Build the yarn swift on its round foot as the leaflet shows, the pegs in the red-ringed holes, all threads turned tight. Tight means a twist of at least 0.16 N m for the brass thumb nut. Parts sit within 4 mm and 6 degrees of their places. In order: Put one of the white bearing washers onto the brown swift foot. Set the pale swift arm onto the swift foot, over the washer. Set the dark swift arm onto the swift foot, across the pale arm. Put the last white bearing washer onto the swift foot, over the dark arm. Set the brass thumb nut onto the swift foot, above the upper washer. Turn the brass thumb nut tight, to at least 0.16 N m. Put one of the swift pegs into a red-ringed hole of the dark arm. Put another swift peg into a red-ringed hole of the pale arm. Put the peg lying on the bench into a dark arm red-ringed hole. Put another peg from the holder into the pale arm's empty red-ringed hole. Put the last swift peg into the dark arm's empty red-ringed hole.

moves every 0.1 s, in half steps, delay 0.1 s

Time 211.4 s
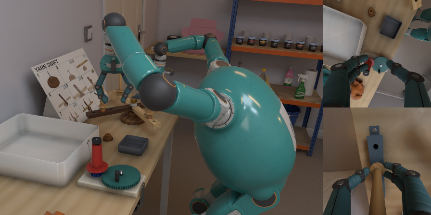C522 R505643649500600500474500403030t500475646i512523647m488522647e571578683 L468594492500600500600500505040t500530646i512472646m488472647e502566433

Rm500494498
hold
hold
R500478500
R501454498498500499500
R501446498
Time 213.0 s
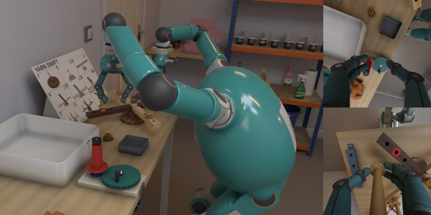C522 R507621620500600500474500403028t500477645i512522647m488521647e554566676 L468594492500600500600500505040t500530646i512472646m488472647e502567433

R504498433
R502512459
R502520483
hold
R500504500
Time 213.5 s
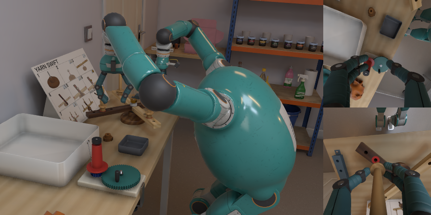C522 R508621602500600500474500403028t500477645i512522647m488521647e543561669 L468594492500600500600500505040t500530646i512472646m488472647e502566433

R500500500
hold
R501502503
R503514504
R505526507
R505526507
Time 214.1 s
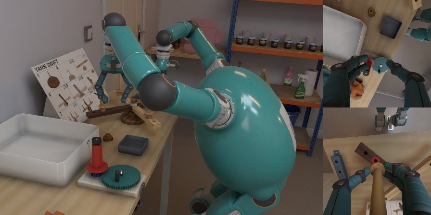C522 R508622603500600500474500403028t500477645i512522647m488521647e543561669 L468594492500600500600500505040t500530646i512472646m488472647e502566433

R503518504
R502512501
R500512500
R500514500
R500514500
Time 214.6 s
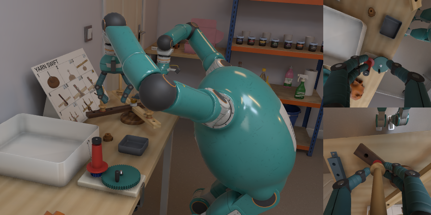C522 R509627604500600500474500403028t500477645i512522647m488521647e543563670 L468594492500600500600500505040t500530646i512472646m488472647e502566433

R501510498
R501506498
R502504496
R504502497
hold
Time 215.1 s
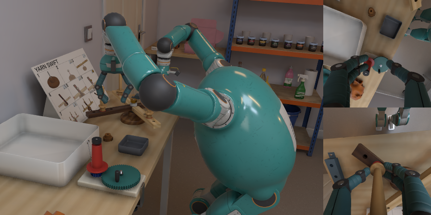C522 R509630603500600500474500403028t500477645i512522647m488521647e542564670 L468594492500600500600500505040t500530646i512472646m488472647e502566433

hold
hold
hold
R497500501
R496500503
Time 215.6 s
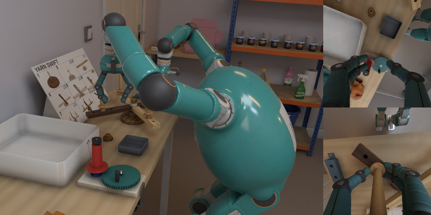C522 R509630603500600500474500403028t500477645i512522647m488521647e542564670 L468594492500600500600500505040t500530646i512472646m488472647e502566433

hold
hold
hold
L505488518500496500500t500505500i500494500m500494500
L509476540500492500500
L518476569500488500500
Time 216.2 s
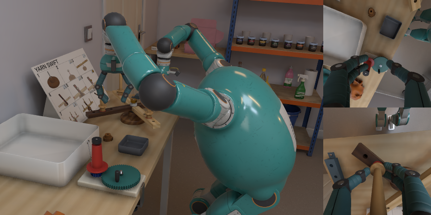C522 R509630603500600500474500403028t500477645i512522647m488521647e542564670 L468593493500600500600500507042t500531646i512471646m488471647e501566434

L522484591500484500500
L524492601500482500500t500501500
L526500602500482500500
L528508603500482500500
L526514602502482501500e474466572
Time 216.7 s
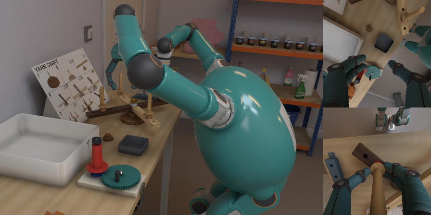C522 R509630603500600500474500403028t500477645i512522647m488521647e542564670 L474589516500600499598500521051t500534646i512467646m488467647e492557449

L525520599502482501500e477470574
L525524599502482501500e480474577
Re503496499 L526534597500482500500e471490582
L525540595502482501500e467502582
L523550589503484499500e473506578
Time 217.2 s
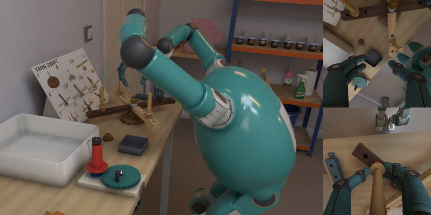C522 R509630603500600500474500403028t500477645i512522647m488521647e542564670 L481594540500600499593500536051t500535646i512467646m488466647e485550470

L519560583503484499500e481504575
L518572571502486501500
L516582559502490501500
L510592538500494500500
L506590521500496500500e481528526
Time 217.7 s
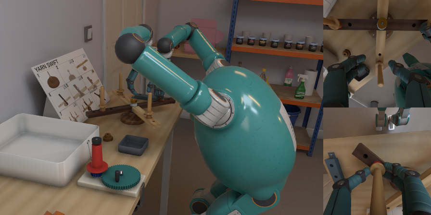C522 R509630603500600500474500403028t500477645i512522647m488521647e542564670 L487613564500600499587500549051t500535646i512467646m488466647e479553490

R500500500 L502572505e486522511
L502550501e490516502
L500526500
hold
L500500500502500501500
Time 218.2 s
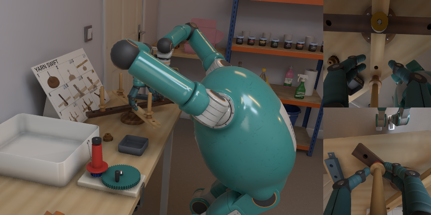C522 R509630603500600500474500403028t500477645i512522647m488521647e542564670 L488630566500600499586500551051t500535646i512467646m488466647e476558494

hold
hold
Rt500509498 L500510500
L502524501
L504530502
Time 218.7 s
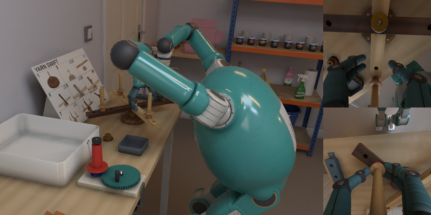C522 R509630603500600500474500403028t500477645i512522647m488521647e543564670 L488630566500600500586500551051t500535646i512467646m488466647e475559494

L504528502
L505518503
L505510503
L505504504
hold
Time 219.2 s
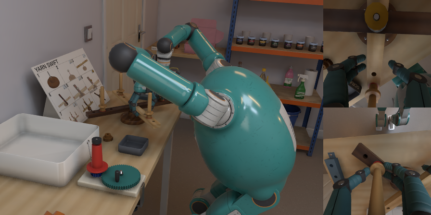C522 R509630603500600500474500403028t500476646i512522647m488521647e543564670 L489636567500600500586500551051t500535646i512467646m488466647e474561496

L502500501
L502500501
L502498501
hold
hold
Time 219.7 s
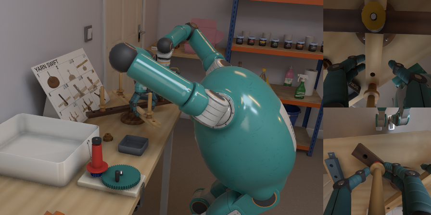C522 R509630603500600500474500403028t500476646i512522647m488521647e542564670 L490636567500600500586500551051t500535646i512466646m488466647e474561496

hold
hold
R501500498 L502500501
hold
R502500496
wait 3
Rt500505499i500496499m500496499
Rt500499500i500499500m500499500
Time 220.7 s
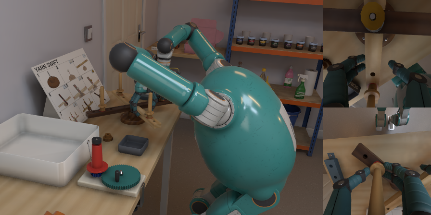C522 R509630603500600500474500403028t500476646i512522647m488521647e542564670 L490636568500600500586500551051t500535646i512466646m488466647e474561497

Rt500499500i500502500m500502500
Rt500498500i500503500m500503500
Rt500497500i500504500m500504500
Rt500495500i500505500m500505500
Rt500497500
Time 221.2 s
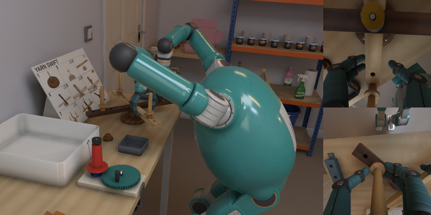C522 R509630603500600500474500403032t500474646i512524647m488523647e542564670 L490636568500600500586500551051t500535646i512466646m488466647e474561497

Rm500503500
L502500501
hold
hold
hold
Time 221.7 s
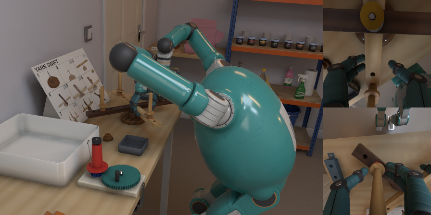C522 R509630603500600500474500403041t500470646i512529647m488528647e542564670 L490636568500600500586500551051t500535646i512466646m488466647e474561497

hold
R503478499 L496500498
R503452499 L495496497
R500434500 L495474497
R500424500 L493448496
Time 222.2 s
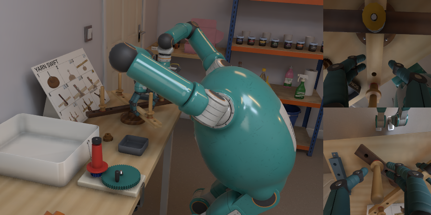C522 R510623603500600500474500403041t500470646i512529647m488528647e543562670 L490636567500600500586500551051t500535646i512466646m488466647e474561496

R500418500 L492426494e518468482
R502418501e504484493 L490412493e522462482
R501424507 L488400492e524464483
R497436521 L485394490e523468485
R491456545 L484394483e522470482
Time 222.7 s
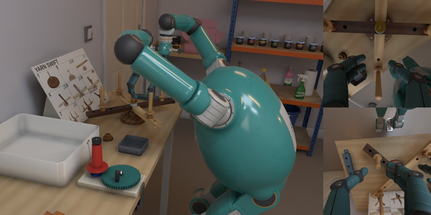C522 R509602604500600500474500403041t500470646i512529647m488528647e546558668 L487613566500600500586500551051t500535646i512466646m488466647e479553492

R488474570 L482400469e522472473
R486486587 L481420444e518482451
R483490594 L477444420e514496431
R482490596 L476470404e513508415
R482490596 L478492396e514520407
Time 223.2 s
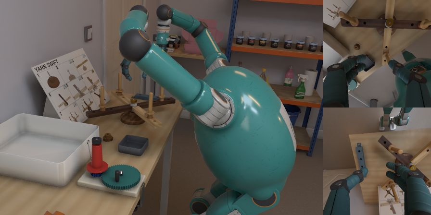C522 R506596625500600499474499403041t500470646i512529647m488528647e555562674 L481592551500600501586500551051t500535646i512466646m488466647e484548480

R483488594 L479502392e517526406
R486490587 L479506392e521530408
R490492566 L479504392498500499500e528530411
R492496543 L479504392e532534417
R494498522 L478504391e534538421
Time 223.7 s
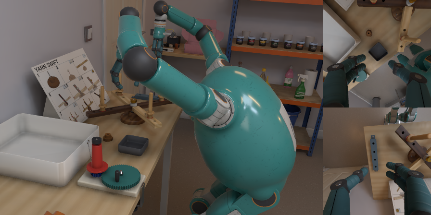C522 R502593646500600499474499403041t500470646i512529647m488528647e562567678 L475592522500600501586500551051t500535646i512466646m488466647e489555455

L479504392e538538427
R500500500 L480506395e541536435
L481506402498498499500e539536443
L486504424e530526461
L490502448
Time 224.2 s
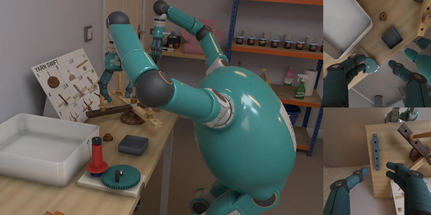C522 R502593648500600500474500403041t500470646i512529647m488528647e562567678 L470593495500600501586500551051t500535646i512466646m488466647e500565435

L494500475
hold
L500500500
hold
hold
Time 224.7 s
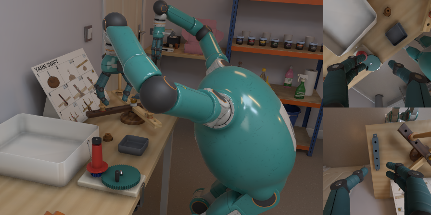C522 R502593648500600500474500403041t500470646i512529647m488528647e562567678 L469593490500600500586500551051t500535646i512466646m488466647e502568432

hold
hold
hold
hold
hold
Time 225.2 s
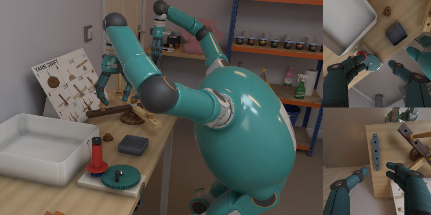C522 R502593648500600500474500403041t500470646i512529647m488528647e562567678 L469593490500600500586500551051t500535646i512466646m488466647e502568432

done
